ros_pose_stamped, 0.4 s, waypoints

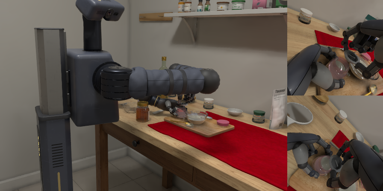R 545 88 844, 0 0 -100, 92 39 0, 24, tips 16 20 106, 16 74 107, 6 45 63, -10 43 55, -22 42 51. L 540 105 802, 20 -88 -42, -98 -22 1, 54, tips 15 -12 124, 24 -79 125, 7 -83 126, -10 -43 56, -22 -42 51. Base. Camera -241 -1083 1230, 42 88 -23, 90 -43 2
right_pose: {position: {x: 0.5451, y: 0.0880, z: 0.8438}, orientation: {x: 0.554, y: 0.833, z: 0.001, w: 0.000}}
right_gripper: {position: 0.0243}
right_thumb: {thumb_x: 0.0164, thumb_y: 0.0201, thumb_z: 0.1062}
right_index: {index_x: 0.0164, index_y: 0.0740, index_z: 0.1074}
right_middle: {middle_x: 0.0061, middle_y: 0.0447, middle_z: 0.0626}
right_ring: {ring_x: -0.0105, ring_y: 0.0433, ring_z: 0.0555}
right_little: {little_x: -0.0219, little_y: 0.0416, little_z: 0.0505}
left_pose: {position: {x: 0.5396, y: 0.1049, z: 0.8017}, orientation: {x: 0.659, y: -0.526, z: 0.418, w: 0.338}}
left_gripper: {position: 0.0543}
left_thumb: {thumb_x: 0.0152, thumb_y: -0.0118, thumb_z: 0.1243}
left_index: {index_x: 0.0239, index_y: -0.0795, index_z: 0.1253}
left_middle: {middle_x: 0.0067, middle_y: -0.0828, middle_z: 0.1257}
left_ring: {ring_x: -0.0103, ring_y: -0.0429, ring_z: 0.0559}
left_little: {little_x: -0.0220, little_y: -0.0419, little_z: 0.0507}
base: {forward: 0.0000, left: 0.0000, turn_left: 0.000}

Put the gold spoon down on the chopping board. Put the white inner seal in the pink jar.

right_pose: {position: {x: 0.5424, y: 0.1011, z: 0.8368}, orientation: {x: 0.555, y: 0.832, z: 0.001, w: 0.000}}
right_gripper: {position: 0.0094}
right_thumb: {thumb_x: 0.0168, thumb_y: 0.0252, thumb_z: 0.1051}
right_index: {index_x: 0.0171, index_y: 0.0687, index_z: 0.1059}
right_middle: {middle_x: 0.0061, middle_y: 0.0442, middle_z: 0.0633}
right_ring: {ring_x: -0.0103, ring_y: 0.0428, ring_z: 0.0556}
right_little: {little_x: -0.0211, little_y: 0.0408, little_z: 0.0512}
left_pose: {position: {x: 0.5396, y: 0.1045, z: 0.8014}, orientation: {x: 0.659, y: -0.526, z: 0.418, w: 0.338}}
left_gripper: {position: 0.0394}
left_thumb: {thumb_x: 0.0154, thumb_y: -0.0243, thumb_z: 0.1233}
left_index: {index_x: 0.0228, index_y: -0.0733, index_z: 0.1244}
left_middle: {middle_x: 0.0063, middle_y: -0.0769, middle_z: 0.1242}
left_ring: {ring_x: -0.0106, ring_y: -0.0425, ring_z: 0.0557}
left_little: {little_x: -0.0215, little_y: -0.0415, little_z: 0.0510}
